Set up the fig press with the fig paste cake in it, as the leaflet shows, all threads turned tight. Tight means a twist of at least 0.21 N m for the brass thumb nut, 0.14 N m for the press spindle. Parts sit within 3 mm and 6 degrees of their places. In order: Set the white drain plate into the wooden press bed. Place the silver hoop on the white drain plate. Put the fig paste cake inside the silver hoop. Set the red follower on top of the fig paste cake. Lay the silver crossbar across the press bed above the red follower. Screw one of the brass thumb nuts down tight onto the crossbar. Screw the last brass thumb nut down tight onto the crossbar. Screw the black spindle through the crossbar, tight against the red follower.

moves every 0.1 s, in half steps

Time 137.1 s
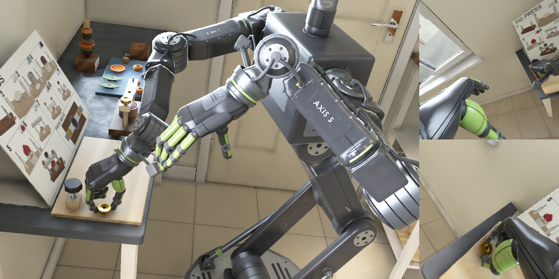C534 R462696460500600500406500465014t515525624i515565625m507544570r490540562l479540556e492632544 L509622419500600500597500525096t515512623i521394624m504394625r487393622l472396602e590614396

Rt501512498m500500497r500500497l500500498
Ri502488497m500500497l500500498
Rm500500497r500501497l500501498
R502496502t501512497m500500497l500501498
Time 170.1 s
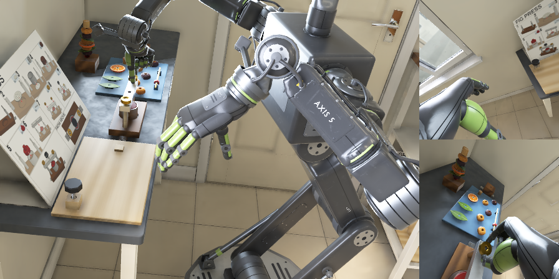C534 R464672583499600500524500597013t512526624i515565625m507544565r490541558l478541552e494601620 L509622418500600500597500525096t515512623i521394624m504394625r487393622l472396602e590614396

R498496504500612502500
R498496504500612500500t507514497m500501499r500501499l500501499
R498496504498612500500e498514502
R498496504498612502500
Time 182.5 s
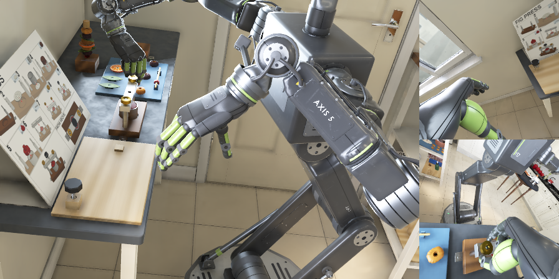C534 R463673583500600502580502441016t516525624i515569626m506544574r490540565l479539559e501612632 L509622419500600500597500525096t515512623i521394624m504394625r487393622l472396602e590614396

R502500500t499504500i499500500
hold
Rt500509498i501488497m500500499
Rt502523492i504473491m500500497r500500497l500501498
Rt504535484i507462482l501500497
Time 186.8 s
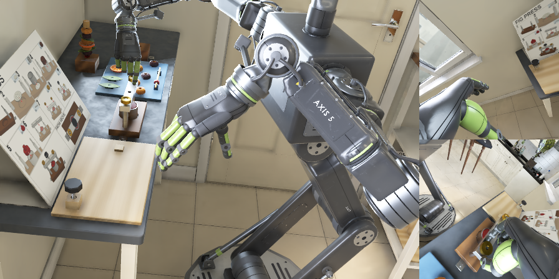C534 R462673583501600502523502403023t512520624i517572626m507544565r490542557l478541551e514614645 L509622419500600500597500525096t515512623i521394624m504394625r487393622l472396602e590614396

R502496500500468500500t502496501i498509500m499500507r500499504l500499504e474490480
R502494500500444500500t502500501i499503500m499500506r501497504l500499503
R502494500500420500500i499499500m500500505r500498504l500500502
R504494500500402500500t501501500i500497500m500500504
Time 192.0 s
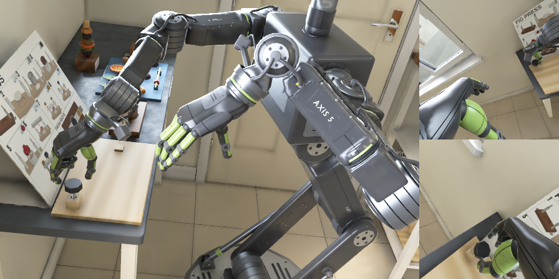C534 R444678463500600500407500462033t515514625i515579626m506544574r490540566l479539560e490618546 L509622419500600500597500525096t515512623i521394624m504394625r487393622l472396602e590614396

R502498504500500500500
hold
hold
R500506504
R499518506e502528498
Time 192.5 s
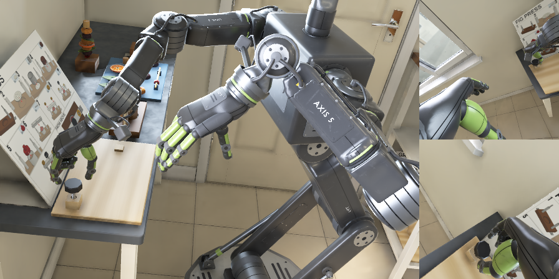C534 R444679463500600500407500462033t515514625i515579626m506544574r490540566l479539560e490619546 L509622418500600500597500525096t515512623i521394624m504394625r487393622l472396602e590614396

R501524506e502540500
R500522504e504530498 Le502502500
R500512502e503516494
hold
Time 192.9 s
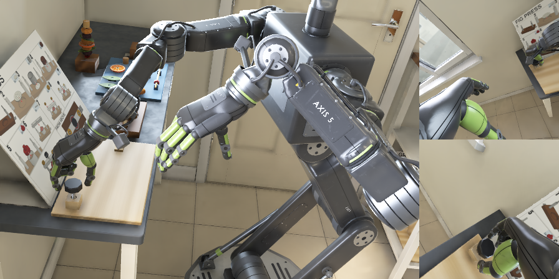C534 R444684464500600500407500462033t515514625i515579626m506544574r490540566l479539560e490625547 L509622419501600500597500525096t515512623i521394624m504394625r487393622l472396602e590614396

hold
hold
hold
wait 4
Rt501507500i500495500
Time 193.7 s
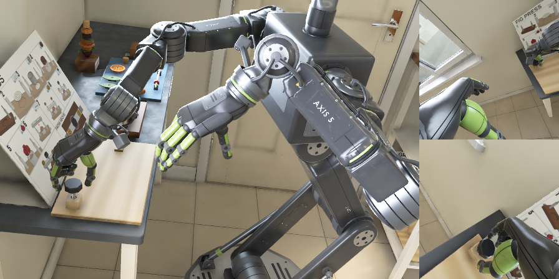C534 R444684464500600500407500462033t515514625i515579626m506544574r490540566l479539560e490625547 L509622419500600500597500525096t515512623i521394624m504394625r487393622l472396602e590614396

hold
Rt500506500i500495500
Rt500505500i500494500
hold
Rt500503499i500496499
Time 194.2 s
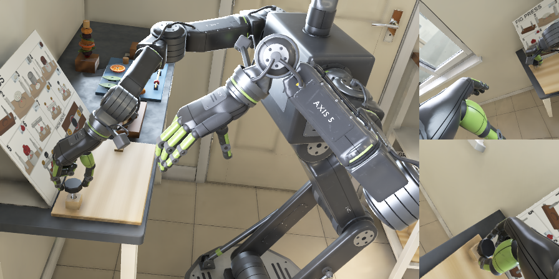C534 R444684464500600500407500462024t515520625i515574626m506544574r490540566l479539560e490625547 L509622419500600500597500525096t515512623i521394624m504394625r487393622l472396602e590614396

Rt501509498i501491498m500500498r500500497l500500498
Rt501515497i502486497m500500497
Rm500500497r500500497l501500497
R502496504t501515497i501485497m500500497r500500497l501501497
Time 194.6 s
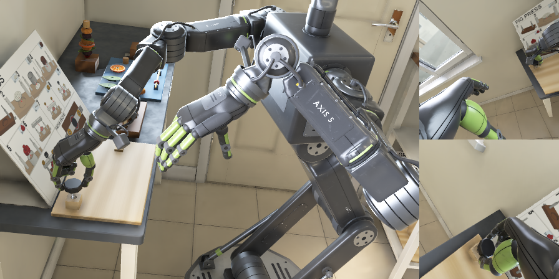C534 R444684464500600500407500462022t515522624i516573625m506544571r490540563l479539557e490625547 L509622419500600500597500525096t515512623i521394624m504394625r487393622l472396602e590614396

Rm500500497r500500497
Rm500500497r500500497l500500498
Rm500500497r500500497l500500498
R500490504
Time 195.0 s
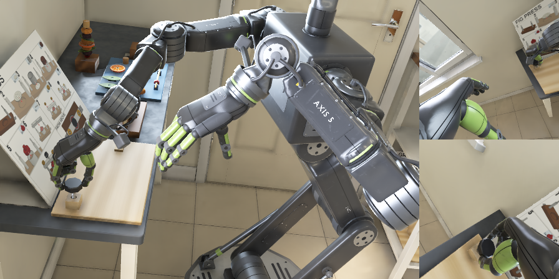C534 R444683464500600500407500462022t515521624i515573625m506544567r490540560l479539554e490625547 L509622419500600500597500525096t515512623i521394624m504394625r487393622l472396602e590614396

R500468504m500500497r500501497l500501498
R503450510
R508454527m500500497l500501498
R512464549500498500500
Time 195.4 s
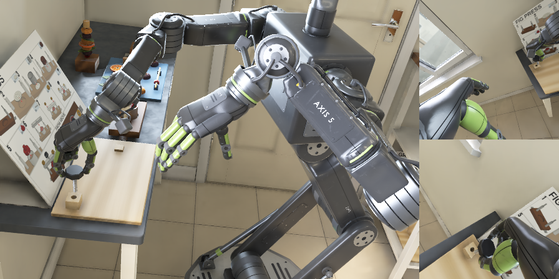C534 R445675467499600500407500462022t515521624i515573625m506544564r490541557l479541552e488621550 L509622418500600500597500525096t515512623i521394624m504394625r487393622l472396602e590614396

R515470575m500501498r499501499l500501499
R518472593500496500500
R521472601500496498500
R523472600500496498500t500515497r500501499
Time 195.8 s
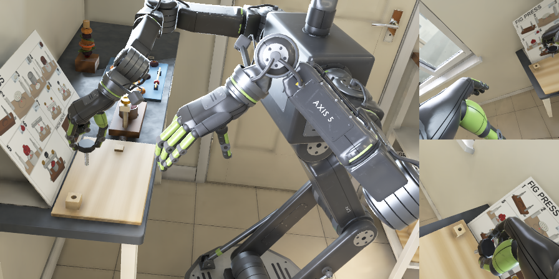C534 R447669484499600500408499460022t515521624i515573625m506545563r490542557l478541551e482616571 L509622419500600500597500525096t515512623i521394624m504394625r487393622l472396602e590614396

R523472598502496498500
R523472598502496498500
R521472601500496498500
R521472601500496498500
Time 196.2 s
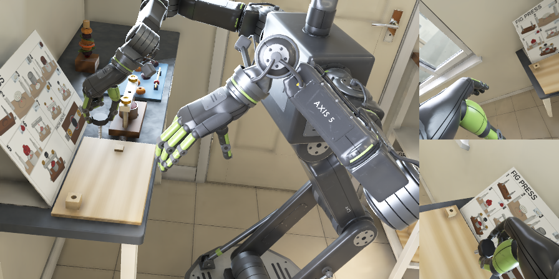C534 R452663508499600499410499457022t515521624i515573625m506545563r490542556l478541551e483612594 L509622418500600500597500525096t515512623i521394624m504394625r487393622l472396602e591614396

R521472601502496498500
R521472599502494500500
R521472599
R521472599500496498500
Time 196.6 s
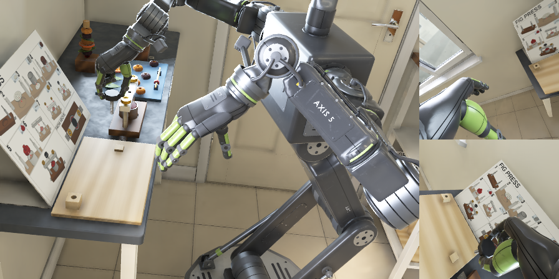C534 R456657530499600500411499454022t515521624i515573625m506545563r490542556l478541551e490611615 L509622419500600500597500525096t515512623i521394624m504394625r487393622l472396602e591614396

R521474599500496498500
R521478599500496498500
R521482601500496498500
R521492599500496498500
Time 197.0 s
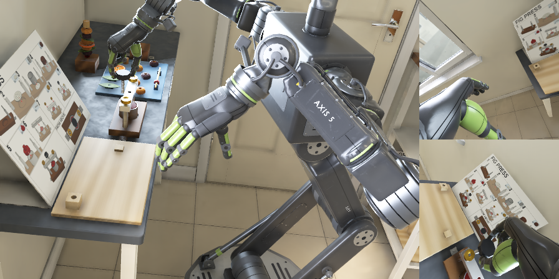C534 R460653552499600499413499451022t515521624i515573625m506545563r490542556l478541551e503612635 L509622419500600500597500525096t515512623i521394624m504394625r487393622l472396602e591614396

R520508591500496500500
R517520575500496500500
R512526549
R506526526
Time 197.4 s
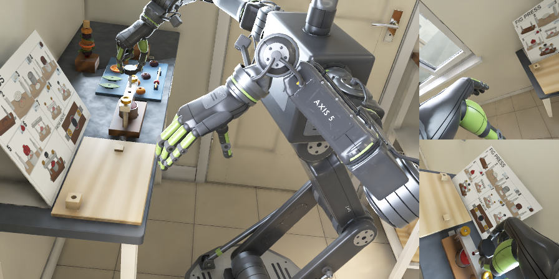C534 R463658566499600499414499449022t515521624i515573625m506545563r490542556l478541551e517616647 L509622419500600500597500525096t515512623i521394624m504394625r487393622l472396602e590614396

R503516508
hold
R502498500
hold
R502498500
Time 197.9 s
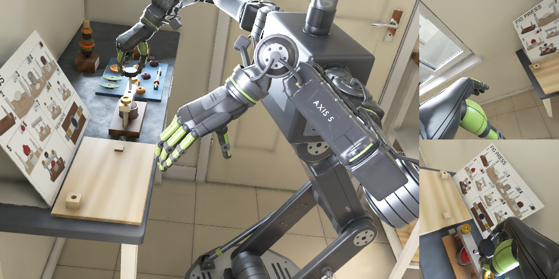C534 R463659567499600500414499449022t515522624i515573625m506545563r490542556l478541551e518616648 L509622419500600500597500525096t515512623i521394624m504394625r487393622l472396602e590614396

R500502498502500498500
R498506496
R498508498
R502508500
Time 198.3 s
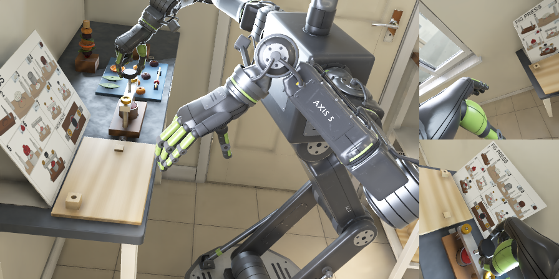C534 R462661566500600501414501449022t515522624i515573625m506545563r490542556l478541551e517617647 L509622419500600500597500525096t515512623i521394624m504394625r487393622l472396602e590614396

R504506502
R502504502
hold
R502498502500500500500
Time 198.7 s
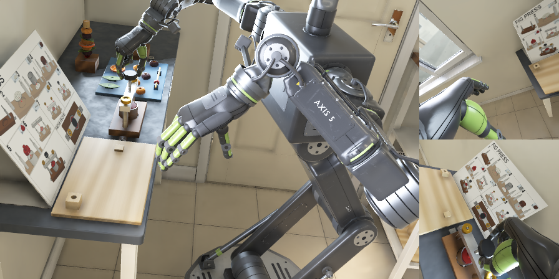C534 R462661566500600500414500449023t515521625i515572625m506545563r490542556l478541551e517617647 L509622419500600500597500525096t515512623i521394624m504394625r487393622l472396602e590614396

hold
hold
hold
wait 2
R500498502500522500500t501517496i502485497
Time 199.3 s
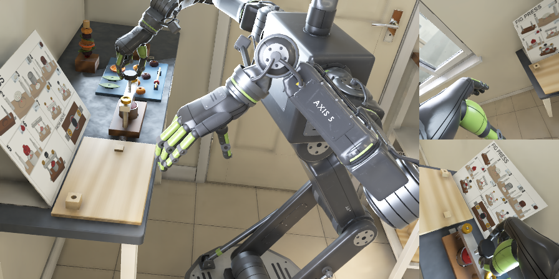C534 R462661566500600500414500449023t515521625i515572625m506545563r490542556l478541551e517617647 L509622419500600500597500525096t515512623i521394624m504394625r487393622l472396602e590614396

R500498504500548500500t501518495i503484496
R502498504500574500500i502483496
R502498504500594500500t501518496i502483496
R502498504502604502500
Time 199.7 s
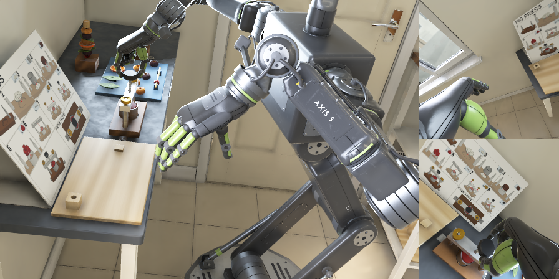C534 R462662566501600500400501499022t515522624i515573625m506545563r490542556l478541551e509616641 L509622419500600500597500525096t515512623i521394624m504394625r487393622l472396602e590614396

R502498504502608502500e421482419
R503498506502610500500e430460414
R503496506502610500500e444436413
R503496506502610502500e458428415
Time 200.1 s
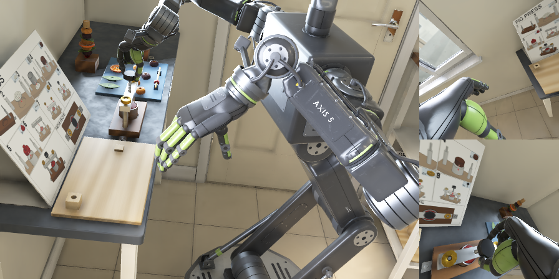C534 R463662566501600500431501572022t515521624i516572625m506545563r490542556l478541551e494608622 L509622418500600500597500525096t515512623i521394624m504394625r487393622l472396602e590614396

R503496506502610502500e473424420
R503496506502610502500e485426425
R503496506500610502500e494434432
R503496506500610504500e494468452
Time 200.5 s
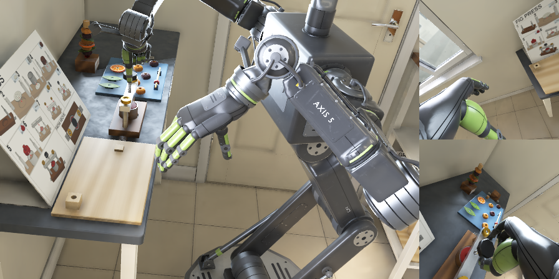C534 R463662566501600500507500600023t515520625i516571625m506545563r490542556l478541551e490593605 L509622418500600500597500525096t515512623i521394624m504394625r487393622l472396602e591614396

R502496504500610504500
R502496504498610502500e491516491
R502496502498608502500
R502496502498608502500t504519496i501486497
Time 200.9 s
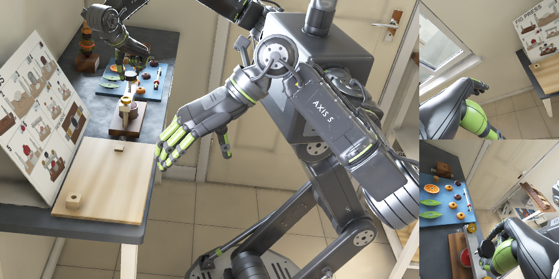C534 R463662566500600501572500569023t513520625i516571625m506545563r490542556l478541551e489594602 L509622419500600500597500525096t515512623i521394624m504394625r487393622l472396602e591614396

R502498502498610502500
R500498502498610502500t505520495
R500498502498610502500
R500498502498610504500
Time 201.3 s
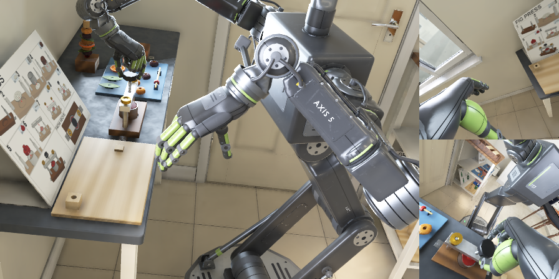C534 R463662565501600501599499484022t514521624i515572626m506545563r490542556l478541551e491598612 L509622419500600500597500525096t515512623i521394624m504394625r487393622l472396602e591614396

R500498502498610504500
R500500502498610504500t503518496i502483496e554516590
R500500504498610504500
R500500504498610504500e568522586
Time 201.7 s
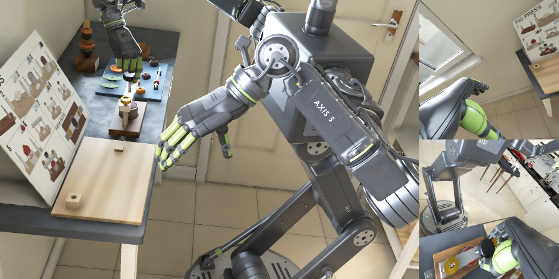C534 R462662566501600501555501416022t515522624i515572625m506545563r490542556l478541551e501600630 L509622419500600500597500525096t515512623i521394624m504394625r487393622l472396602e591614396

R500500504501610506500
R500500504501602506500
R500500504500592504500
R500500504498572504500
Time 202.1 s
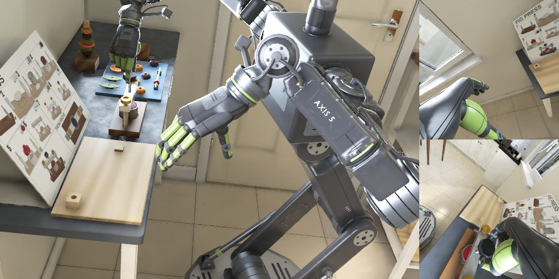C534 R462662566502600501481502402022t516522624i515573625m506545563r490542556l478541551e514602643 L509622419500600500597500525096t515512623i521394624m504394625r487393622l472396602e591614396

R500500502498538504500
hold
R500498502
hold
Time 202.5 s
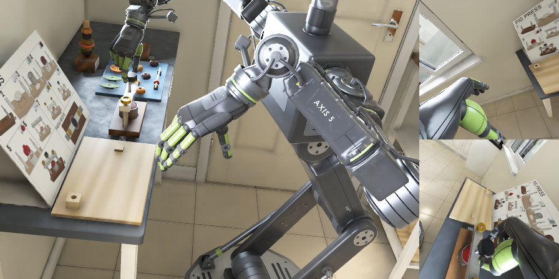C534 R462662566501600500465500406022t517522624i515573625m506545563r490542556l478541551e517602645 L509622419500600500597500525096t515512623i521394624m504394625r487393622l472396602e590614396

R500498502500496502500t500510498i501489498
R502500502500488502500t500502500i500498500e496512500
R502500502500472500500t499498500i500502500
R500500502502444498500t499497500i500504500
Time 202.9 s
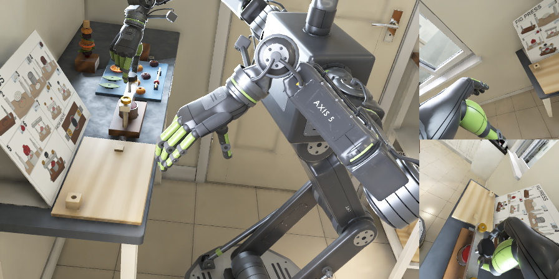C534 R462662566500600500475500403024t517521625i514575626m506545563r490542556l478541551e516604644 L509622419500600500597500525096t515512623i521394624m504394625r487393622l472396602e590614396

R500498500502418500500t499493500i501506500m500499502r500499501l500499501
R502498500500402500500t499494500m500499506r500497503l500499504
R504496500498394498500i501502500m500498507r500498506l500499503
R504496498498390498500t499499500i500499500m500499507l501499506
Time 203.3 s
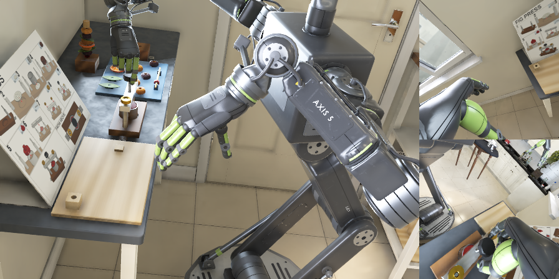C534 R462663566500600500544500410032t516515625i515580626m506543568r490540559l478540554e504604634 L509622419500600500597500525096t515512623i521394624m504394625r487393622l472396602e590614396

R502496498500390500500m500500506r500500503
R502498500502390500500r500500502l501499504e444490417
R504498502502390500500r500500502
R504496504502390498500r500500502e463486425
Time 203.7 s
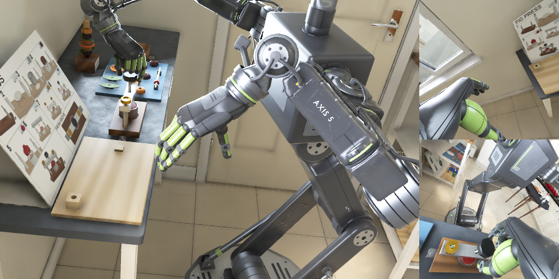C534 R462663565499600500596500472032t515515625i515579626m506543574r490540563l479539559e492603617 L509622419500600500597500525096t515512623i521394624m504394625r487393622l472396602e591614396

R502496504502392498500r500500502
R502496504500392500500r500500502e483480447
R502498504500392500500e494460452
R503498506502392500500
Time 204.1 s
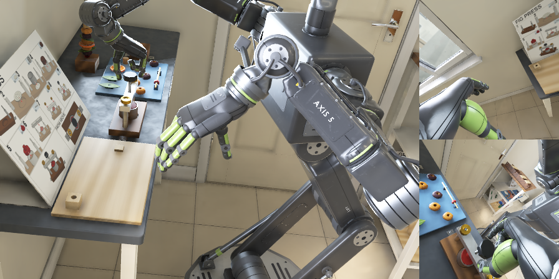C534 R463662565500600499585500552032t515515625i515579626m506543574r490540566l479539559e489598605 L509622419500600500597500525096t515512623i521394624m504394625r487393622l472396602e591614396

R503498506502392500500e503474484
R502498504500392498500e511462491
R500498504500392498500e516460503
R503498506500392498500
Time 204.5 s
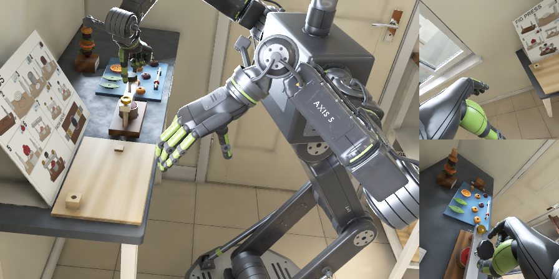C534 R463662566500600500519500598032t515515625i515579626m506543574r490540566l479539559e491590603 L509622419500600500597500525096t515512623i521394624m504394625r487393622l472396602e591614396

R503498506500392498500e523482538
R500500504500392498500
R500500504500394498500
R500500504500394498500
